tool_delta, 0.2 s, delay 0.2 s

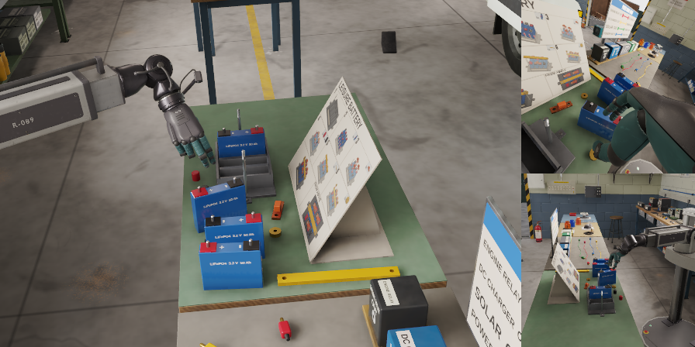R -177 783 1331, 26 96 11, 34 2 -94, 46, tips 15 17 122, 24 78 123, 6 78 123, -9 31 79, -18 32 70. Base. Camera 949, -3 54 84, 100 5 0

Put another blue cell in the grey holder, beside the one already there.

R499557504499499496500t500500500i500500500m500500500r500500499l500500500 B500500500
